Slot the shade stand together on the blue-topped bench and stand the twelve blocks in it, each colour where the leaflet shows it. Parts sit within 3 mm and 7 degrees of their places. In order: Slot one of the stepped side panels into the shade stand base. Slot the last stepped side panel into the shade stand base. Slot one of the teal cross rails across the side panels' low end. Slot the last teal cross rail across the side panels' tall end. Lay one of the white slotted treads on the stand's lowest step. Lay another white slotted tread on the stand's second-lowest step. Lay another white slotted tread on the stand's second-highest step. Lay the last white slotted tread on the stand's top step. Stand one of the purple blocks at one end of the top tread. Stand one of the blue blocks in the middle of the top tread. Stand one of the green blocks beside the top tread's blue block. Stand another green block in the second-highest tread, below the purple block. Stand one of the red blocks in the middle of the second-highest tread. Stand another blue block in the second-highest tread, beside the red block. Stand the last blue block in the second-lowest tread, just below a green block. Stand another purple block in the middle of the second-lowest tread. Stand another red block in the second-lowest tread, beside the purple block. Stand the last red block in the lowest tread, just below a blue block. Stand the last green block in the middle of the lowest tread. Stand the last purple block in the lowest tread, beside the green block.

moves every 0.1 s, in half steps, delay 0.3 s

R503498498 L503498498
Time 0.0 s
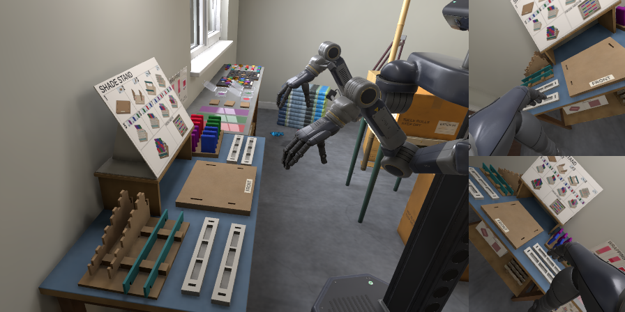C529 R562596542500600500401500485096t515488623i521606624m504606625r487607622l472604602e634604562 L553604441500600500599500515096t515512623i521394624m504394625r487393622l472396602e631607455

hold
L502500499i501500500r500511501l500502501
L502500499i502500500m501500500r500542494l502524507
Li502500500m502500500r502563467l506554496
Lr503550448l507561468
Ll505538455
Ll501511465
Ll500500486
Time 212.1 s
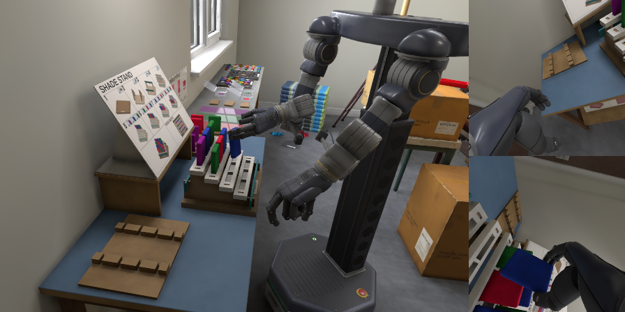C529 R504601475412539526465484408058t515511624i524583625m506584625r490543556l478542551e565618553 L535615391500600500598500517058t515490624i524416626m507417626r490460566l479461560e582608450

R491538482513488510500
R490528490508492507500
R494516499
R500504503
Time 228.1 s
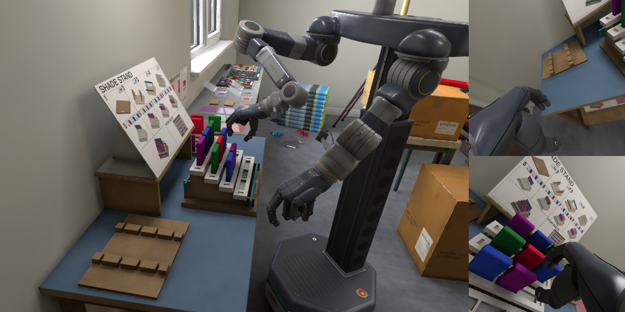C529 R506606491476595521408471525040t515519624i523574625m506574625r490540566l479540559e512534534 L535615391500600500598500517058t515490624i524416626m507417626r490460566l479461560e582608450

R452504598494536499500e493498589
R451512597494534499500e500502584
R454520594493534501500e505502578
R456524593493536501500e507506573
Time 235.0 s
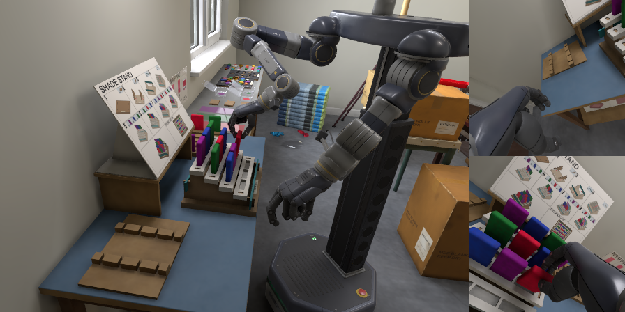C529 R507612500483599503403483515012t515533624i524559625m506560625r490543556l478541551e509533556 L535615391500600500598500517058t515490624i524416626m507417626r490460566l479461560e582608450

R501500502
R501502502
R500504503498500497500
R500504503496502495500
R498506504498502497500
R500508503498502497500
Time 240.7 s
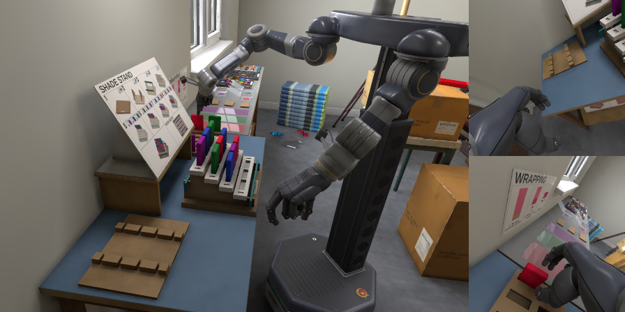C529 R460629604483598508504492600040t515520624i524574625m506574625r490540566l479539560e528544606 L535615391500600500598500517058t515490624i524416626m507417626r490460566l479461560e582608450

hold
hold
R502512499503500500500t500508500i500492500m500491500
R503526498t500512500i500488500m500488500
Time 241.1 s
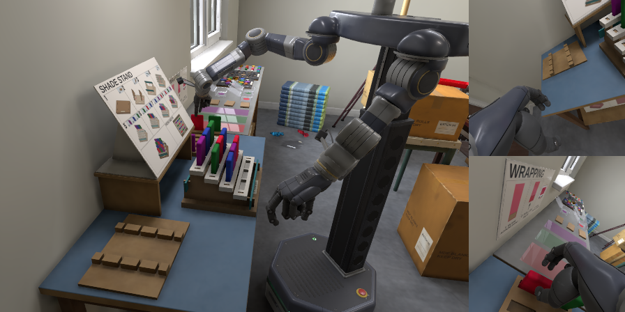C529 R458632608484598508510493599040t515520624i524574625m506574625r490540566l479539560e527546606 L535615391500600500598500517058t515490624i524416626m507417626r490460566l479461560e582608450

R503530498t500511500i500488500m500488500
R503524500t500509500i500494500m500494500
R504514499t500503500i500496500m500496500
Rt500504499i499497499m500496499
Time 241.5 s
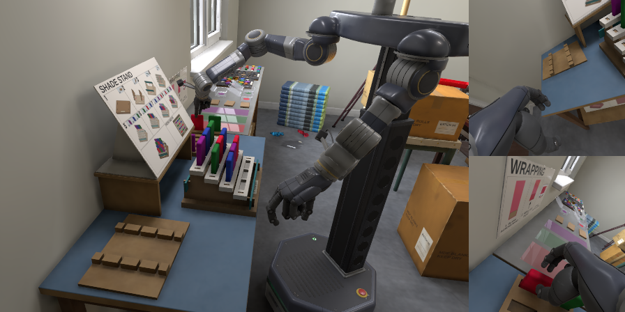C529 R458634608483598509510492599031t515523624i524570626m506569626r490540566l479539560e526549605 L535615391500600500598500517058t515490624i524416626m507417626r490460566l479461560e582608450

Rt501517493i498490496m500490495r500500498l500500498
Rt503528487i498486494m499486492r500500497l501500497
Rt502524490i498488496m499488494r500500497
R501494502t502525490i498488496m499488495r500500497l501501497
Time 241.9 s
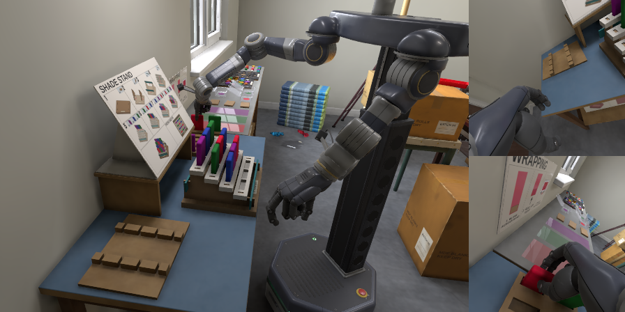C529 R459638608483598510510492599015t515532625i524561626m506561626r490540566l479539560e526551604 L535615391500600500598500517058t515490624i524416626m507417626r490460566l479461560e582608450

R503480500t503526489i498487495m500487494r500500497
R503466495500498500500t503524490i498487495m500488494r500500497l500500498
R507460474500494500500t502522492i498488496m500489495r500500497l500500498e496468498
R515462448500490500500t502520492i498489496l500500498
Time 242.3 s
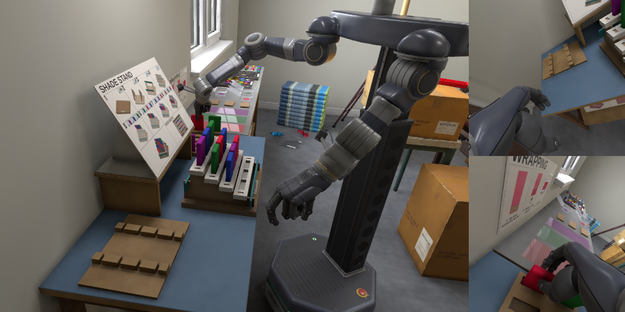C529 R458638608483598510509492599012t515533624i523560625m506559625r490540563l479539556e526551604 L535615391500600500598500517058t515490624i524416626m507417626r490460566l479461560e582608450

R525468422501486502500t502519493i498490497m499490496r500501497l500501498
R532474404501482502500t501517494i499491497m499491496l500501498
R538476399503478500500i499492497e485484481
R545476401503478500500t501516495m499492496r499501499l500501499e484478477
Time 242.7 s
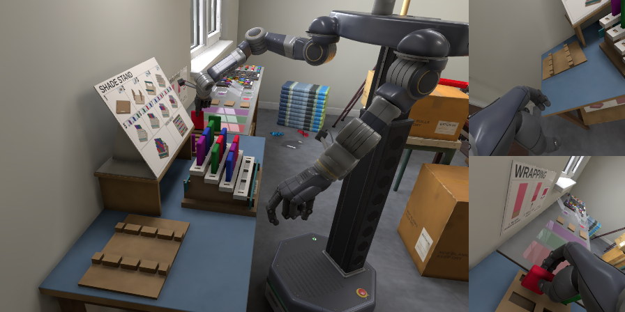C529 R459632604483598509506492599012t516533624i523559625m507559625r490540560l479540554e526545605 L535615392500600500598500517058t515490624i524416626m507417626r490460566l479461560e582608450

R554476407500478500500t501515495e486480478 Le497502500
R561474409500478500500m499492497r500501499e487484480
R565470414501476502500t502517495m499492497r500502499e486486478
R571474419500476500500t502519493i498491497m499491496e485490474
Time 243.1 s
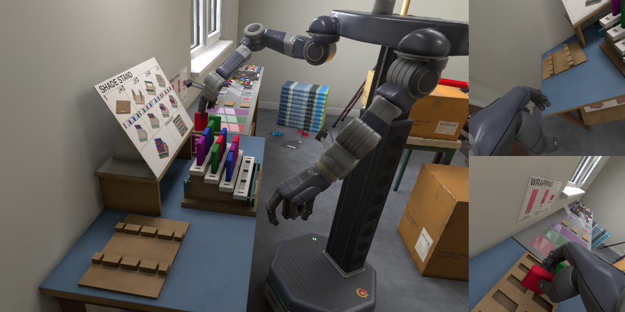C529 R467626580481598508490490599012t515532624i524559625m507559625r490541557l478541552e523541601 L535615391500600500598500517058t515490624i524416626m507417626r490460566l479461560e582609450

R574472422500478500500e483492472
R575474424502476499500e479494463
R576474425503476500500e475498451
R578474424501476502500e473504445
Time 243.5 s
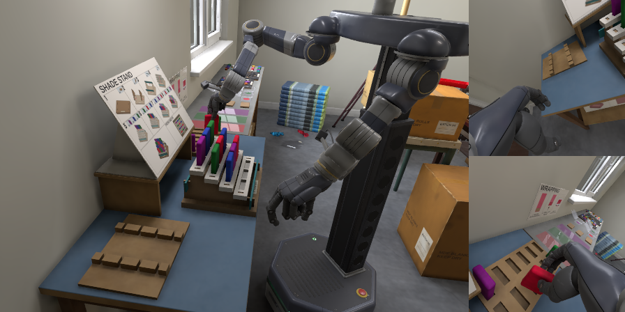C529 R481620561479598505472489596012t515532624i524559625m506559625r490543556l478541551e521537597 L535615391500600500598500517058t515490624i524416626m507417626r490460566l479461560e582608451

R578478424500476500500e472510438
R576480422502474499500e471516424
R574484419503474500500e469500402
R572486416501474502500e475500390
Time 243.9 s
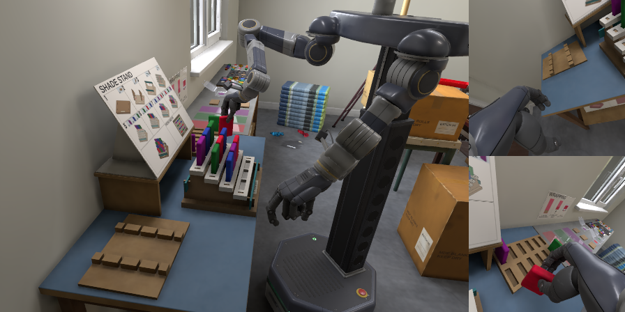C529 R497614544477597502456488589012t516533624i523559625m506559625r490543556l478541551e515537587 L535615391500600500598500517058t515490624i524416626m507417626r490460566l479461560e582608451

R566490413500470500500e486528397
R558494409502468499500e492528399
R545500404503466500500e504498388
R531506400501464502500e511486397
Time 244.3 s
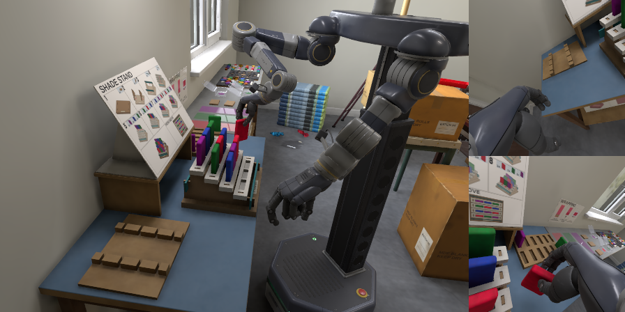C529 R513610526476597499439486578012t516533624i523559625m506559625r490543556l478541551e509538567 L535615391500600500598500517058t515490624i524416626m507417626r490460566l479461560e582608451

R511512397501464502500e514490421
R494516398501462502500e514492441
R481520401501462502500e514492453
R475520400501462502500e512494463
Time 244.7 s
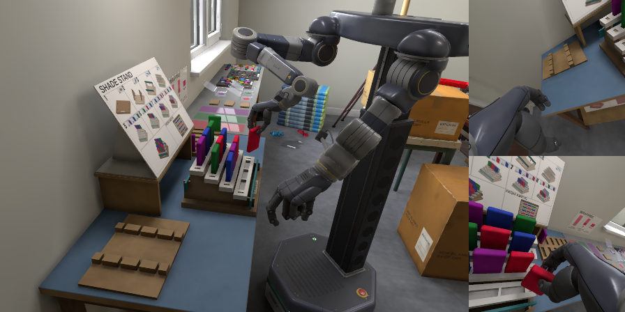C529 R523611504477597495421485559012t516533624i523559625m506559625r490543556l478541551e509540543 L535615391500600500598500517058t515490624i524416626m507417626r490460566l479461560e582608450

R474518401501462502500e511498469
R476516407500466500500e512500470
R479518430498476501500
R481518459498484501500
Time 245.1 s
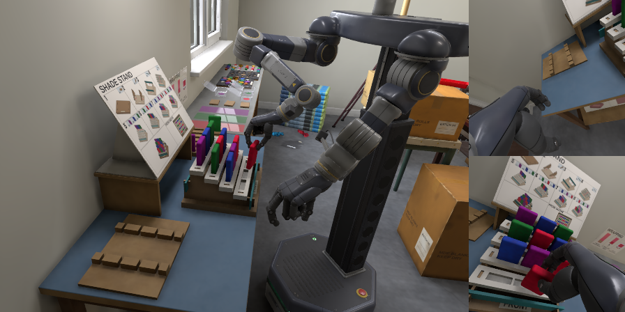C529 R520614484478597491409483538012t516533624i523559625m506559625r490543556l478541551e512539531 L535615391500600500598500517058t515490624i524416626m507417626r490460566l479461560e582608450

R488510484
hold
hold
Rt501519494
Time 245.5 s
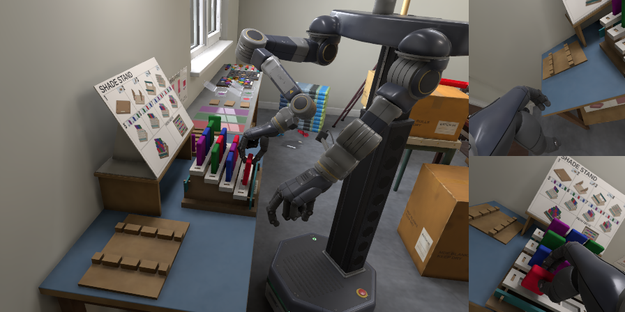C529 R514619465480597487403482516012t516533624i523559625m506559625r490543556l478541551e514540526 L535616391500600500598500517058t515490624i524416626m507417626r490460566l479461560e582608451

hold
hold
R501500504t501518494
Rt500517494i499491497
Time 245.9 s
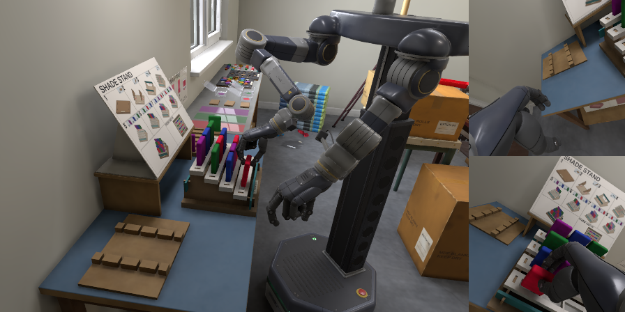C529 R514620465480597486403482515012t515533624i523559625m506559625r490543556l478541551e514540526 L535615391500600500598500517058t515490624i524416626m507417626r490460566l479461560e582608451

R501500504t500516494i499492497m500492496
Rt500515495m500492497
Rt501515495i499493498
Rt501517494i499492497m499491496
